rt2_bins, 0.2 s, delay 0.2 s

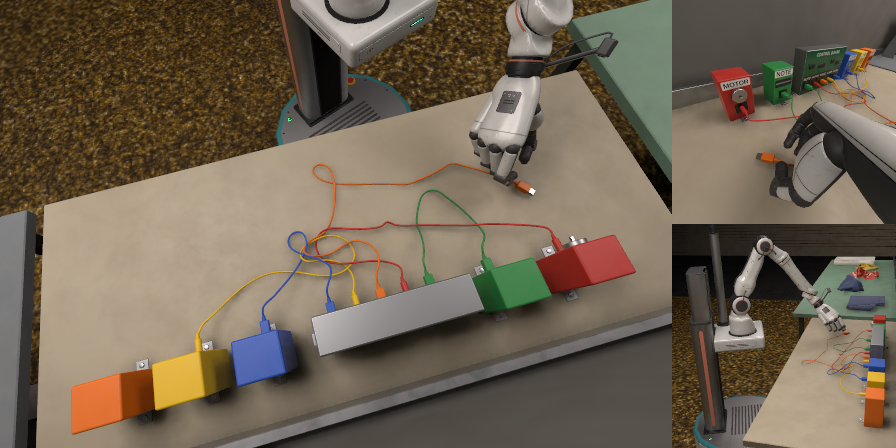R 660 -25 860, 48 12 -87, 25 -97 0, 15, tips 24 41 154, 24 93 157, 9 61 105, -14 57 94, -30 56 84. Base. Camera 715 -522 1510, -29 16 -94, 60 80 -4

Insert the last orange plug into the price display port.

0 136 129 117 129 127 129 227 128 128 128 128 128 128 128 128 128 128 128 128 128 128 128 128 128 128
